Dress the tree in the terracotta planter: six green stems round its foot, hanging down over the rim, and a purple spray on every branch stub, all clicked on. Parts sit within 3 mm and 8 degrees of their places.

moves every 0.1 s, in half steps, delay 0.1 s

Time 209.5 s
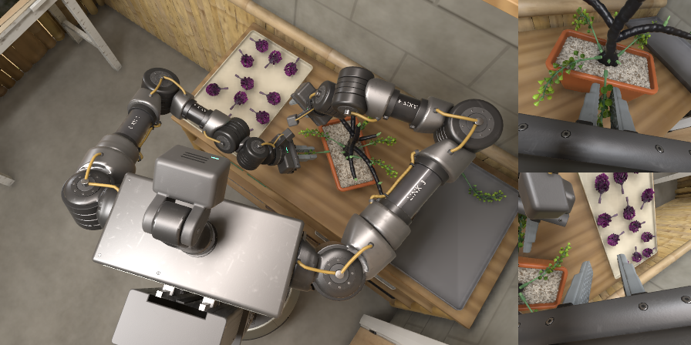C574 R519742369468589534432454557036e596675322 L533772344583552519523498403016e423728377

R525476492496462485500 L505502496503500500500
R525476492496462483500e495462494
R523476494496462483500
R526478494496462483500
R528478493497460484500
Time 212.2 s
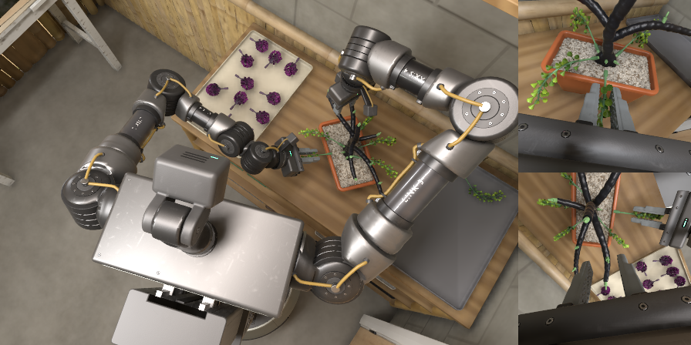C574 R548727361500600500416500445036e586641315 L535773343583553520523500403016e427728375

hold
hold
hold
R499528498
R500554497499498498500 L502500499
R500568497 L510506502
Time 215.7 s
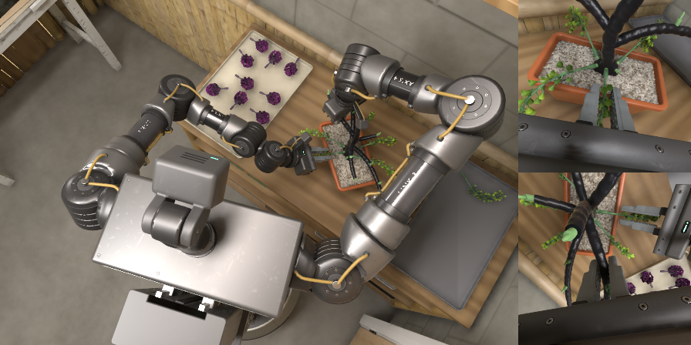C574 R548746361501600500417501444013e587652321 L544778345582553520524500403016e434730372

L514506504
L519508505
R503502500500500500500 L503502500
hold
R501502502
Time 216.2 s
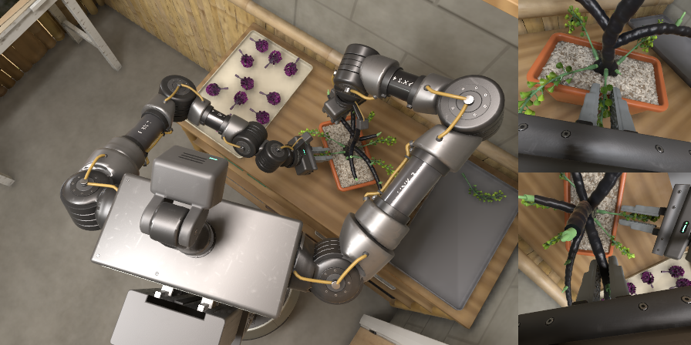C574 R548746361502600500417501444013e587652321 L545778345582553520524499403016e434730372

hold
hold
hold
L499500498
L496500498
hold
hold
L500500500
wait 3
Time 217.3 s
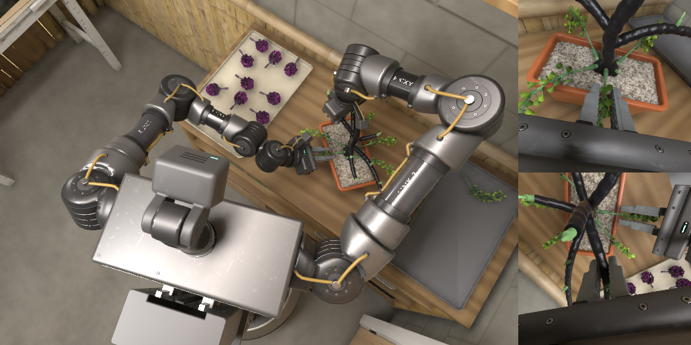C574 R548746361502600500417502444013e587652321 L545778345582553520524499403016e434730372

L500500500500500500511
hold
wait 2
L498500501
L478486495
L449470488
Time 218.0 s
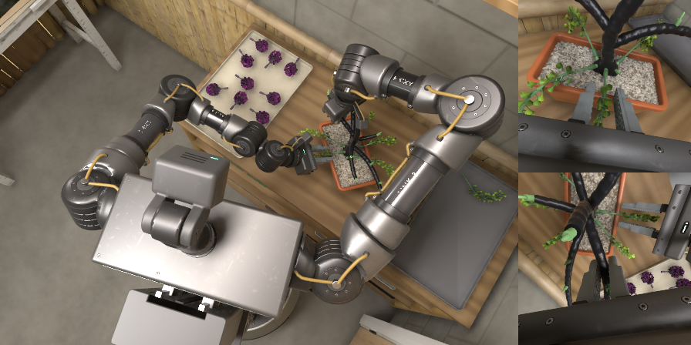C574 R548746361502600500417501444013e587652321 L545777345582553520524499403027e434730372

L432456487492496496500
L430452494481490493500
R503502503498510501500 L435456507470486489500
R504502505498524501500 L442464518464484488509
R505502506500536500500 L442470530463484487500
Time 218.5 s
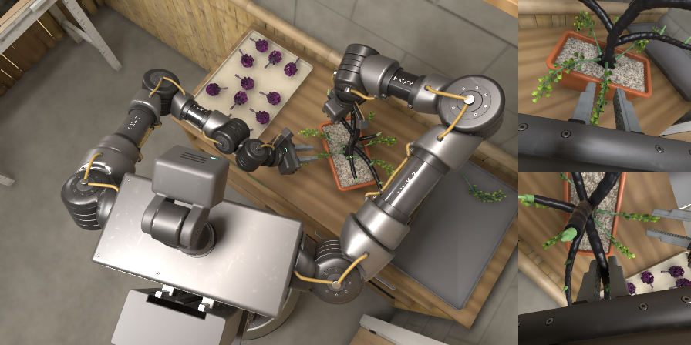C574 R548746361501600500417501444013e587652321 L530768343583552519529488405027e421728377

R505502506500544500500 L438472539463484487500
R505502503500546500500 L429474546463484487500e395480512
R505504503498548501500 L421474553461484488500
R505504503498550501500 L414474559461484488500
R505504503498552501500 L411472562463484487500
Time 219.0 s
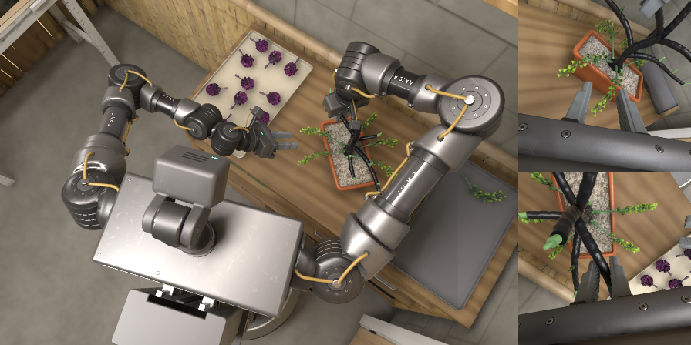C574 R549746362502600500404502470017e588653322 L514761353586548515538457418036e398725379

R508504506498552501500 L409472563463484487500
R513504510498554501500 L409470563463484487500
R520504515498554501500 L415470558463486487500e390458472
R524504516498552501500 L423470551463486487500e403460469
R527502517497552503500 L437474543463486487500e422470469
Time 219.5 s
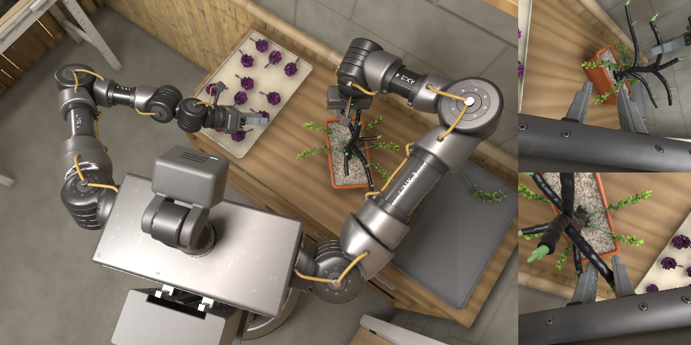C574 R551746364502600500400502502022e589655322 L495755366589543512541432439036e368717375

R527500514498554504500 L450476531466486487500e437480472
R527500511498554504500 L469482518470488489500
R525500508498554504500 L484488508477490491500
R524498504498552504500e514506491 L493494504485494494500
R523498502499550506500e515504487
